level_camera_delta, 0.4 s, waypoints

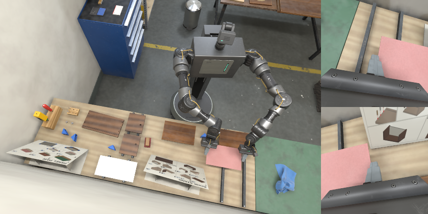R 356 1412 242, -12 80 -59, -98 -1 18, 0. L 628 1411 194, -10 80 -60, -98 1 17, 0. Base. Camera 1518, 1 92 40, 100 -1 0

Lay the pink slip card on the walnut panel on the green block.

R504500499500500499501 L496501499501501501501
